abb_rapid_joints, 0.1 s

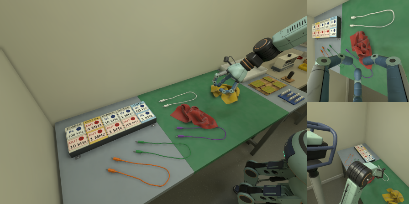R joints 6 6 126 67 25 81, 472 39 206, 49 32 -81, -67 -46 -58, 26, tips 0 -21 133, 18 11 133, -18 11 133. Torso joints 273. Base. Camera 367 757 671, 43 -61 -66, -81 -58 1
MoveAbsJ [6.5,6.0,126.5,66.9,24.6,80.9], vmax, fine, tool0;
g_MoveTo 26.0;
Set_thumb [0.0,-20.8,133.0];
Set_index [18.2,10.6,132.8];
Set_middle [-18.2,10.6,132.8];
Set_torso [273.2];
Set_base [0.0,0.0,0.0];

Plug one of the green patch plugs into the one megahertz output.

MoveAbsJ [7.1,7.5,127.6,73.2,22.3,77.2], vmax, fine, tool0;
Set_thumb [0.0,-21.4,133.0];
Set_index [17.8,10.2,133.0];
Set_middle [-17.8,10.2,133.0];
